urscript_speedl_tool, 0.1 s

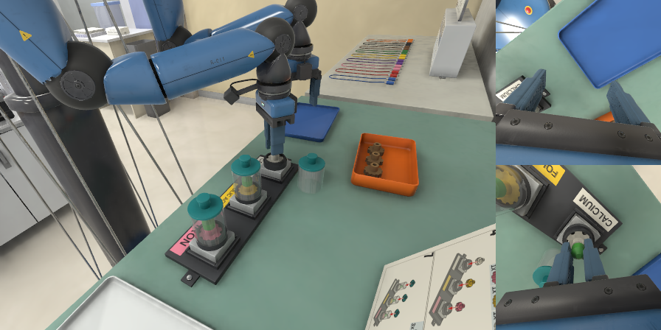R 40 318 519, 0 100 0, -33 -1 95, 20. L 115 292 696, 0 100 0, 96 0 30, 94. Base. Camera 403, -4 58 82, 100 7 0

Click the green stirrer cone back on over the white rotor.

speedl(in_tool([0.001, 0.001, 0.026, 0.00, 0.00, 0.00]), a=5) # right
rq_move(255) # right
speedl(in_tool([0.000, 0.000, 0.000, 0.00, 0.00, 0.00]), a=5) # left
rq_move(0) # left
set_base([0.000, 0.000, 0.00])
